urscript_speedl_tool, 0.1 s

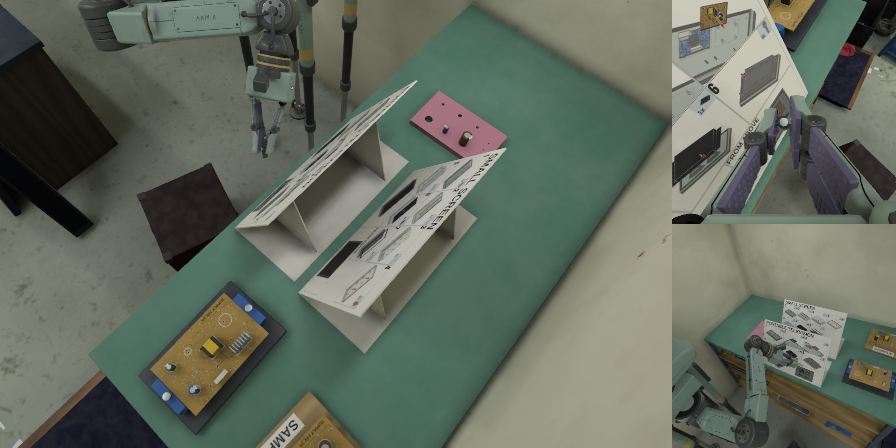R -127 742 490, -15 71 -69, -98 0 21, 11. Base. Camera 925, 3 92 39, 100 -3 0

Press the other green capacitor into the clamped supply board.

speedl(in_tool([0.129, 0.124, 0.163, -0.32, -0.04, 0.31]), a=5)
rq_move(255)
set_base([0.000, 0.000, 0.00])
